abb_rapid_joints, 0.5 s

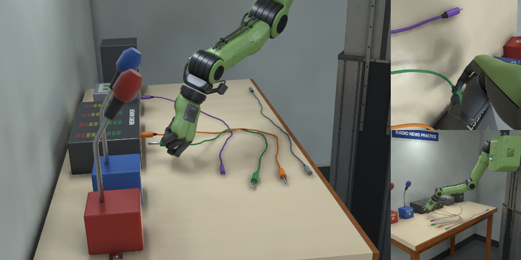R joints 15 16 65 -53 -56, 526 -387 840, 3 -72 -69, 71 50 -49, 4, tips 18 33 107, 18 58 108, 6 45 62, -10 43 56. Torso joints 870. Base. Camera 1495 283 1361, -79 -48 -38, -50 86 -3
MoveAbsJ [15.3,16.2,64.8,-52.8,-56.4], vmax, fine, tool0;
g_MoveTo 3.6;
Set_thumb [17.5,33.0,106.5];
Set_index [18.3,58.3,107.7];
Set_middle [6.4,44.9,62.4];
Set_ring [-10.0,42.8,55.7];
Set_torso [870.3];
Set_base [0.0,0.0,0.0];

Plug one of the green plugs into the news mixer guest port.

MoveAbsJ [21.5,16.3,56.7,-55.9,-59.4], vmax, fine, tool0;
g_MoveTo 0.1;
Set_thumb [17.1,36.1,104.5];
Set_index [19.9,51.2,103.7];
Set_middle [6.4,44.9,62.8];
Set_ring [-10.0,42.8,55.6];
